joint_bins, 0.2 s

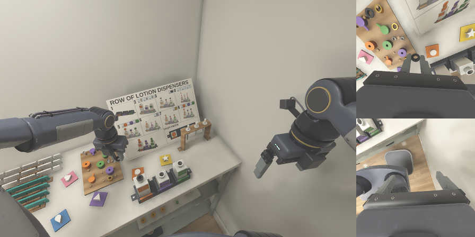R joints 9 -27 5 113 -17 93 -5, 219 -309 312, 0 0 -100, 0 -100 0, 110. L joints 1 33 14 99 -33 58 15, 473 166 107, 0 0 -100, -28 -96 0, 23. Torso joints 529. Base. Camera 53 -15 697, 71 -13 -69, -17 -98 0

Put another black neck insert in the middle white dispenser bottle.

128 128 128 128 128 128 128 255 110 125 132 138 129 129 151 29 128 128 128 128
